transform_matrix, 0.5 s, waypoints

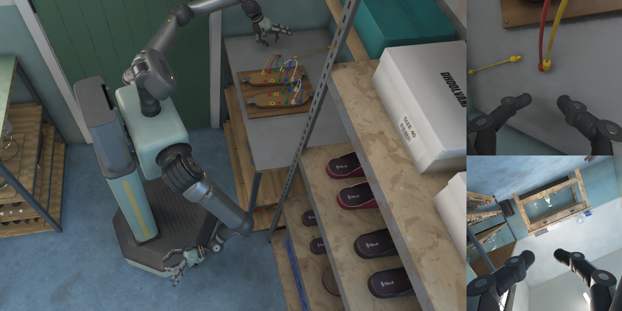R -78 -310 412, -99 9 -7, -11 -95 30, 22, tips 0 -21 145, 23 103 129, 0 19 147, -23 103 129. L 757 367 866, 46 -24 -85, -80 29 -52, 30, tips 0 25 145, 23 -102 129, 0 -23 147, -23 -98 133. Base. Camera -77 -852 2089, 26 47 -84, 90 -42 4
right matrix: 0.038 -0.110 -0.993 -0.078 -0.306 -0.947 0.093 -0.310 -0.951 0.301 -0.070 0.412; gripper: 0.022; thumb: 0.000 -0.021 0.145; index: 0.023 0.103 0.129; middle: 0.000 0.019 0.147; ring: -0.023 0.103 0.129
left matrix: -0.377 -0.801 0.464 0.757 -0.924 0.294 -0.244 0.367 0.059 -0.521 -0.852 0.866; gripper: 0.030; thumb: 0.000 0.025 0.145; index: 0.023 -0.102 0.129; middle: 0.000 -0.023 0.147; ring: -0.023 -0.098 0.133
base: 0.000 0.000 0.000

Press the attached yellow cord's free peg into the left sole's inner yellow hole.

right matrix: 0.039 -0.110 -0.993 -0.078 -0.306 -0.948 0.093 -0.310 -0.951 0.300 -0.071 0.412; middle: 0.000 0.019 0.146
left matrix: -0.362 -0.782 0.507 0.753 -0.932 0.298 -0.206 0.331 0.011 -0.547 -0.837 0.847; thumb: 0.000 0.024 0.145; index: 0.023 -0.103 0.130; ring: -0.023 -0.102 0.129
